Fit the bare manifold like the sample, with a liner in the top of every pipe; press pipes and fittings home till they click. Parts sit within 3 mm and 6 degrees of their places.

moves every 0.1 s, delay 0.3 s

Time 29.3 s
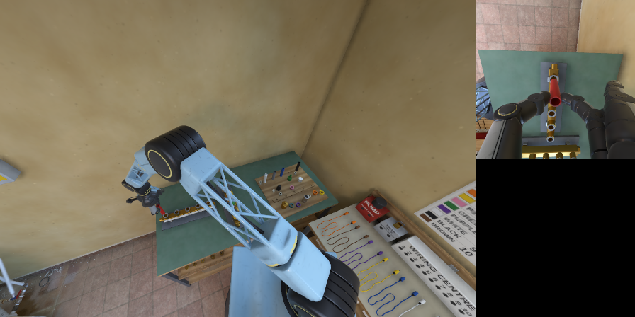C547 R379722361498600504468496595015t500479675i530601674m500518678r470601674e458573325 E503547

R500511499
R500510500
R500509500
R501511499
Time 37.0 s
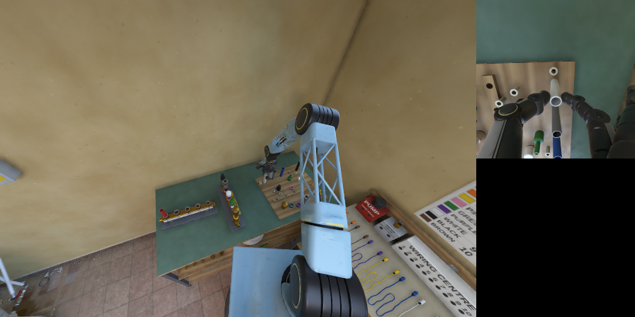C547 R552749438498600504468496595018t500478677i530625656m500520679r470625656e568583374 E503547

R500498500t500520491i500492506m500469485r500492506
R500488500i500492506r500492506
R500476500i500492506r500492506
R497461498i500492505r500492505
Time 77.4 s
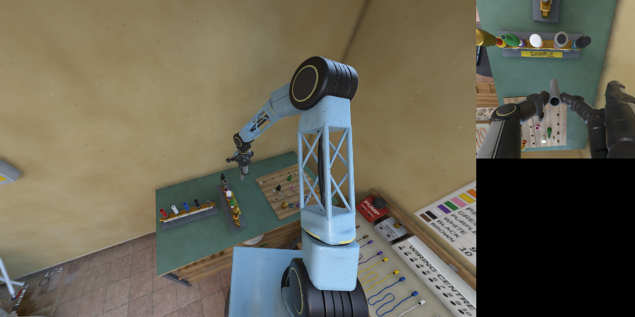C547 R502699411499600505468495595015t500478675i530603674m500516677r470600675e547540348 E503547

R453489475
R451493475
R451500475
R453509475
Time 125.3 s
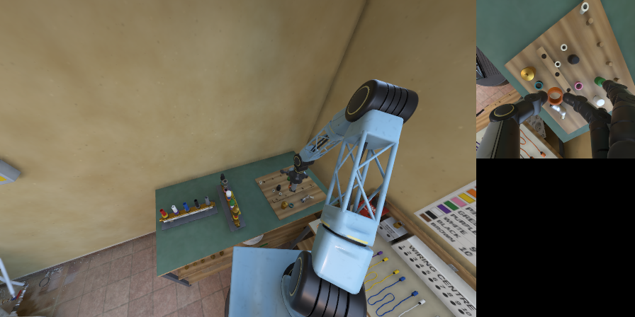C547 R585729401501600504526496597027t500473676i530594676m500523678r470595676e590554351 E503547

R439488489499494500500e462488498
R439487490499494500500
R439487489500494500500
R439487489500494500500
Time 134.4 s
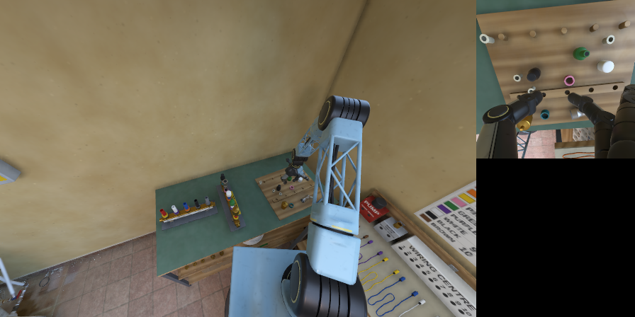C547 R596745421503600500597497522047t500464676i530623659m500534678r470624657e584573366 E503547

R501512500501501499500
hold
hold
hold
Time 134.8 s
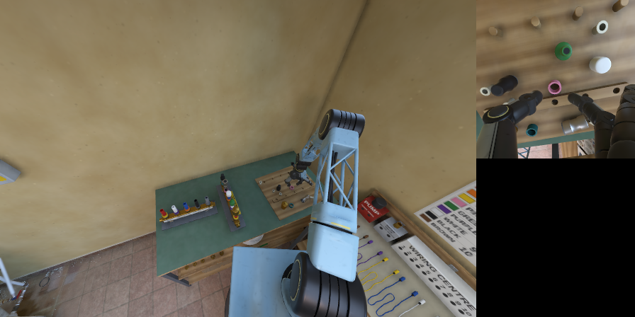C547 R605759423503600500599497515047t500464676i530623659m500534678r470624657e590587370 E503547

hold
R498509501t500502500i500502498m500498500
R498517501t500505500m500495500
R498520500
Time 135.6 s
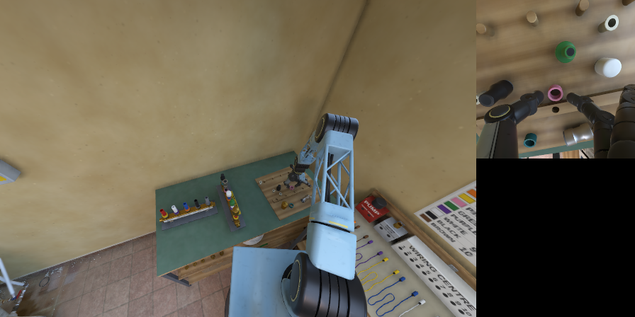C547 R604765423504600500599496514040t500467676i530622659m500530678r470624657e589592372 E503547

Rt500505500m500495500
Rt500501500m500499500
Rt500503499i500502498m500494498r500498502
Rt500505498i500498502m500490496r500495505
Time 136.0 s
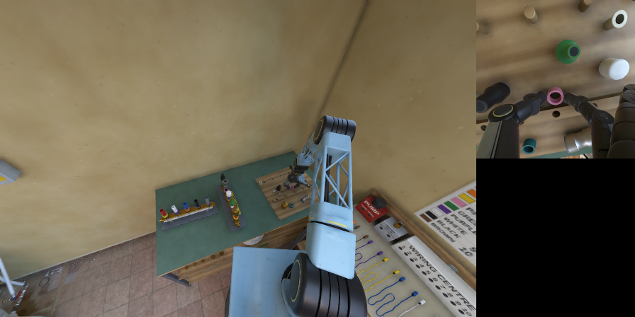C547 R604768423504600501599496514030t500472676i530622660m500525678r470624657e589594373 E503547

Rt500507497i500494505m500488495r500493506
Ri500492507m500489496r500492506
Rt500508498i500491506m500489497r500492506
R500498500i500493505r500492506
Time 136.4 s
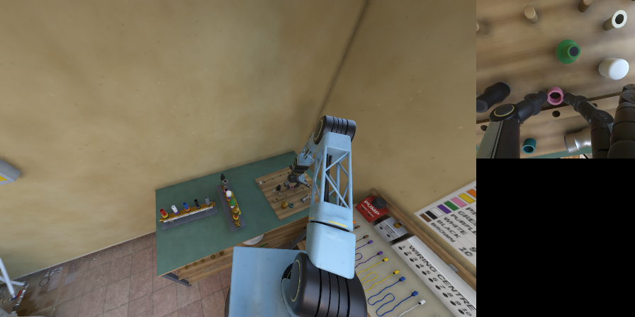C547 R604768423504600501599496514028t500473676i530621660m500524678r470623658e588594373 E503547

R499488500500499500500i500493504r500492505
R496476500i500492505r500492505
R487464499500496500500m500488496r500492505
R476458499500493500500i500493504r500492505
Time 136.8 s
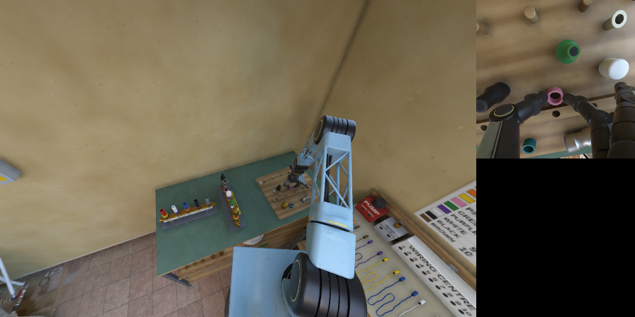C547 R604767423504600501599496514027t500474675i530611668m500523678r470614666e589594372 E503547

R465458500500491500500r500492505
R457463499499489500500
R454469498499488500500e477472492
R452473497499487500500i500498501r500499500e478475492
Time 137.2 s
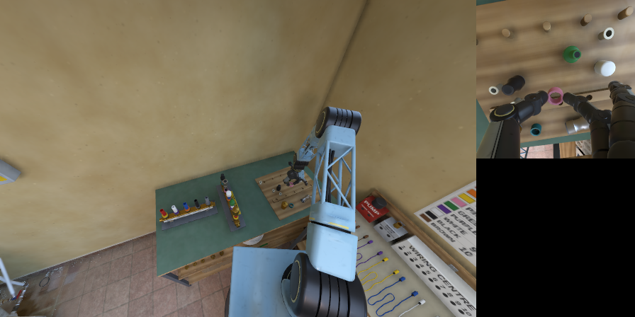C547 R599754423504600502598496520026t500474676i530603673m500523678r470604672e584581369 E503547

R451475496499486501500e475478493
R448477496499486501500e472479493
R447480495499486500500i500498500r500498501e472482493
R448481494500486500500
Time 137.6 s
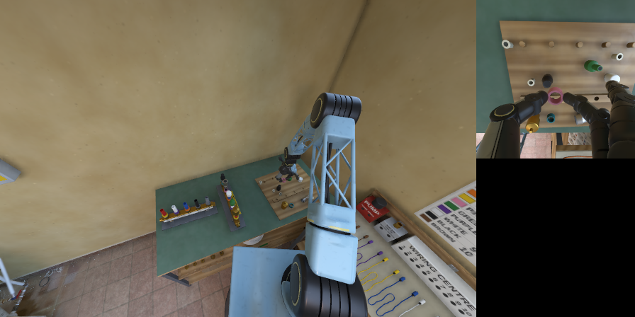C547 R580739422504600502593496536026t500474676i530600675m500523678r470598675e574568366 E503547

R448482493500486500500i500498501r500497501
R447483493499485500500i500498501
R447485492499485500500
R448485490500485500500
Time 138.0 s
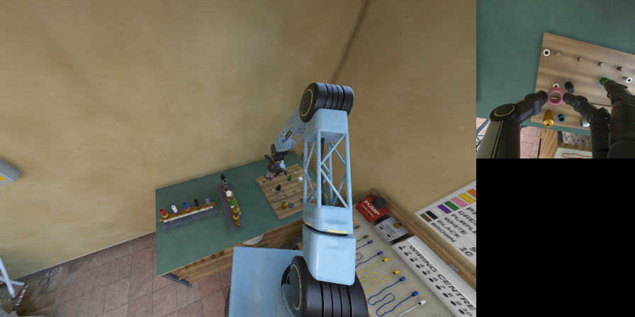C547 R558730420503600503583496555026t500474676i530597675m500523678r470597676e561559363 E503547

R448485488500485500500
R447485488499486501500e479490492
R447486488499486501500e481491492
R449486487500485500500e479491491
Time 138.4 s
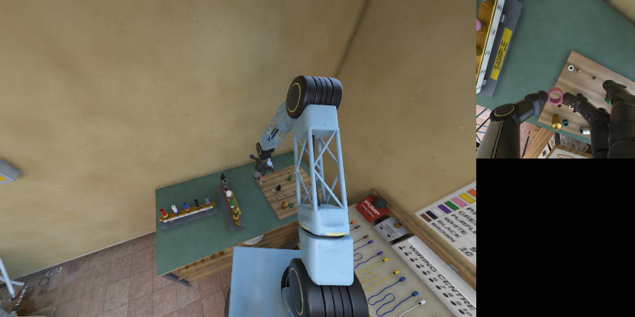C547 R535723417503600503569496572026t500474676i530595676m500523678r470595676e548553359 E503547

R448485485500485500500e478491490
R448486484500485500500e479492491
R449487484499485500500
R449488483499485500500
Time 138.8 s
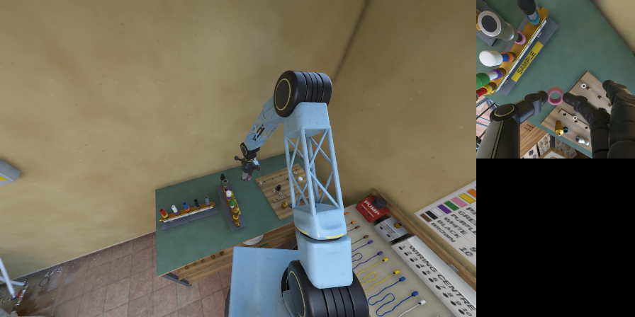C547 R512717412502600503551496586026t500474676i530595676m500523678r470595676e538549355 E503547

R448488482500485501500
R448489480500485501500
R450491479500485500500
R450493479500485500500
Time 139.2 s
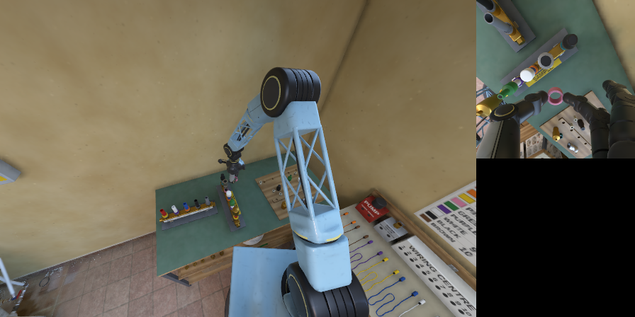C547 R490712405501600503531497595026t500474676i530595676m500523678r470595676e529546351 E503547

R449494478500485500500
R450496476500485500500e479504495
R450499475500485501500
R451503475500485501500
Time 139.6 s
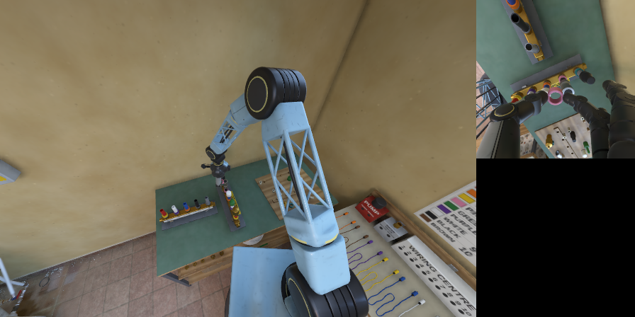C547 R468708397500600504509496600026t500474676i530595676m500523678r470595676e519545347 E503547

R452510475500486500500
R455517476500487500500
R464526480500489500500
R475531486500492501500
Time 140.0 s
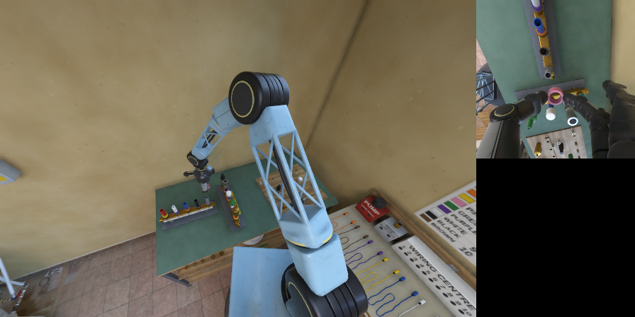C547 R446707386499600504486496599026t500474676i530595676m500523678r470595676e508547345 E503547

R487529492500496501500
R495522497500498501500
R499511499e497508504
Re500503502
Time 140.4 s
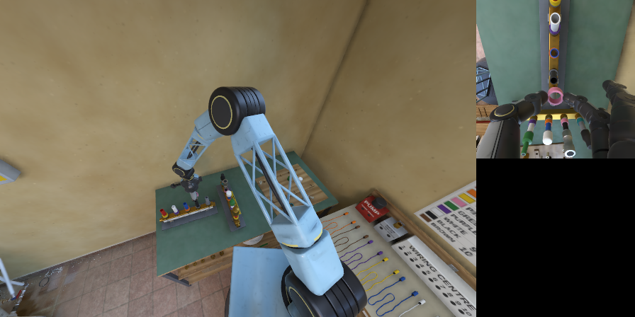C547 R431717378499600503470497595026t500474676i530595676m500523678r470595676e496556346 E503547

hold
hold
hold
R500505500
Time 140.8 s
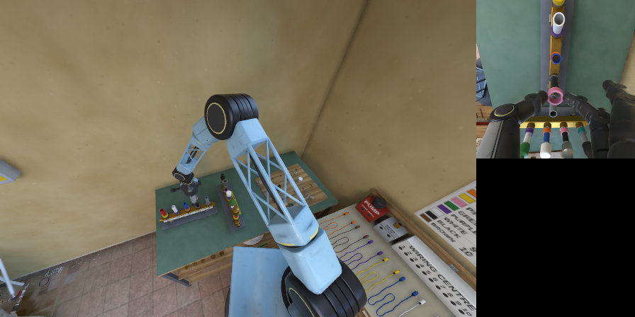C547 R429723377498600503468497595026t500474676i530595676m500523678r470595676e493560347 E503547

R500509500
R500511501
R500510501
R501510500
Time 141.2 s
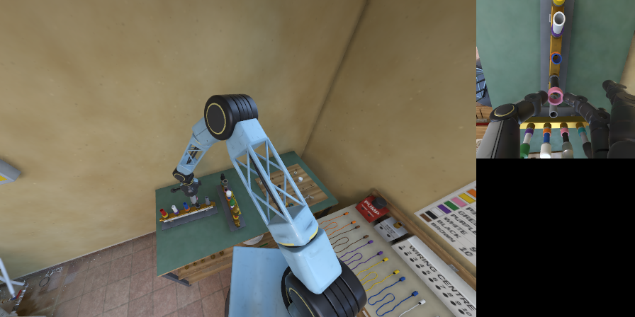C547 R429725377498600503468496595026t500474676i530595676m500523678r470595676e493560348 E503547

R501512499
R501520500
R500528500
R499532500e487524506
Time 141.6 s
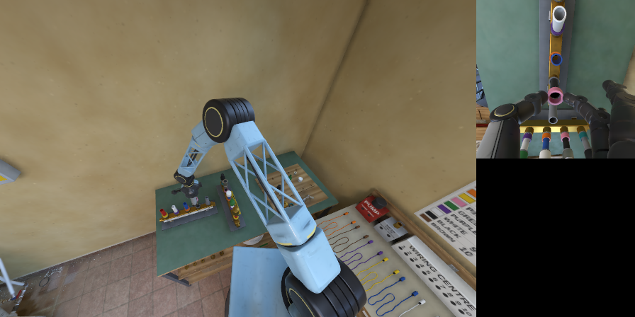C547 R429729377498600503468496595026t500474676i530595676m500523678r470595676e491563349 E503547

R500531500e488523506
R500524500501500500500e490518504
R500516500e492513502
R500508499e496506500
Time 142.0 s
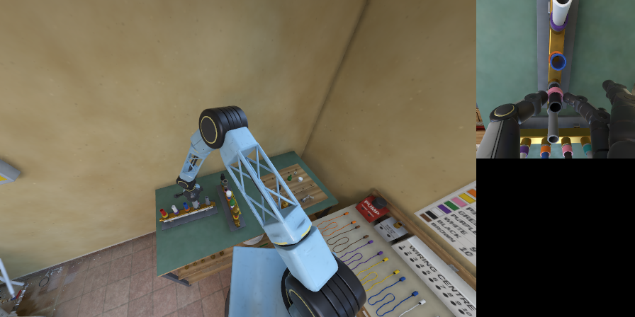C547 R429741377499600503468497595026t500474676i530595676m500523678r470595676e487571351 E503547

Re498501499
hold
hold
Rt500506498m500491498
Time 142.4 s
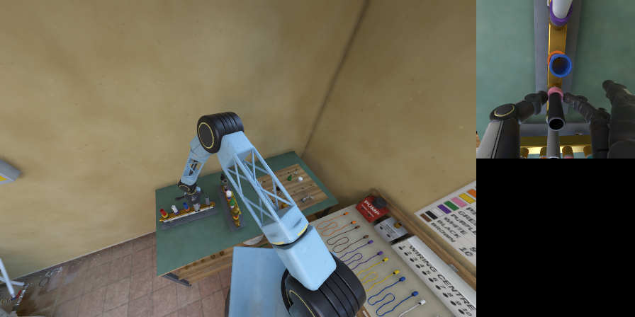C547 R429747377499600504468496595026t500474676i530595676m500523678r470595676e484577352 E503547

R501499500t500502499m500497499
Rt500499500m500501500
hold
R500498500t500499500
R500495500t500499500m500501500
R501483500t500497500m500503500
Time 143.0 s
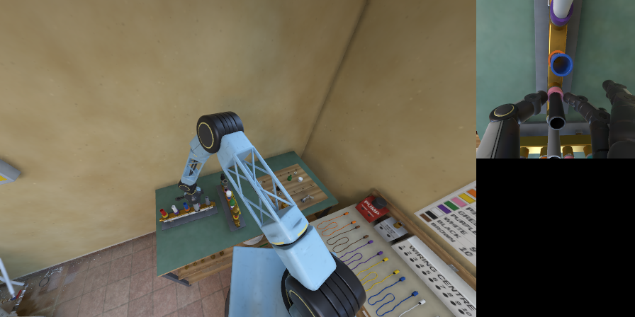C547 R429747377499600504468496595029t500473676i530595676m500525678r470595676e484577352 E503547

R502469501t500492500i500510495m500507500r500510495
R507455502t500492500i500519490m500508500r500517491
R512449503i500520488r500517490
R520448506499501499500i500515490r500516489
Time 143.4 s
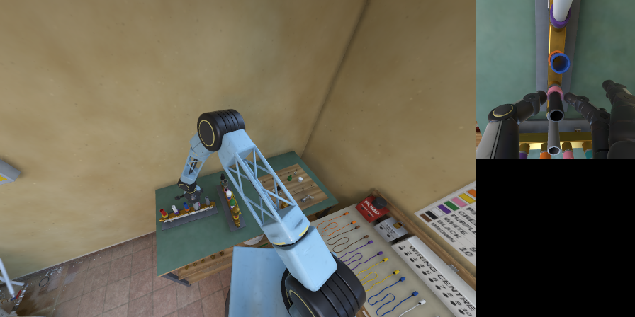C547 R429742377498600504469496595033t500471676i530595676m500527678r470595676e485574351 E503547

R528453508499502499500r500514489
R537460511i500506495r500511492
R544468513499502500500i500505496r500507495e543474500
R550478514499503500500i500505496e543479502
